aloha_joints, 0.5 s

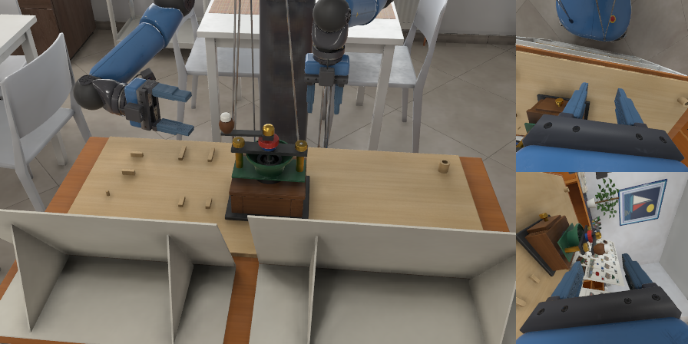R joints 26 11 66 86 -101 -14, 500 -181 210, 26 97 -2, 0 2 100, 71. L joints -23 -11 118 0 -106 22, 340 107 143, 0 0 -100, 1 100 0, 50. Torso joints 830. Base. Camera 1393 53 787, -78 -7 -63, -9 100 0
[-0.396, -0.194, 2.052, -0.001, -1.857, 0.382, 0.53, 0.462, 0.188, 1.146, 1.502, -1.759, -0.249, 0.75, 0.830, 0.000, 0.000, 0.000]

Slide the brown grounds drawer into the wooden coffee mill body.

done
